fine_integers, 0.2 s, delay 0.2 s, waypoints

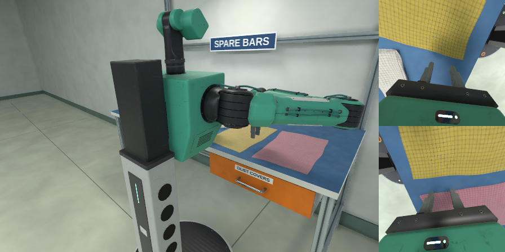R 461 -142 882, -1 0 -100, 100 0 -1, 42. L 456 148 878, -2 0 -100, -100 -1 2, 42. Base. Camera -492 -593 1332, 67 65 -36, 69 -73 -5
46109,-14171,88231,-22234,-22144,75,4166,45559,14838,87765,22209,-22039,-192,4212,0,0,0

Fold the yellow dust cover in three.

45704,-13562,88053,-22261,-22176,121,4166,45253,14449,87585,22209,-22035,-185,4212,-20,-35,3
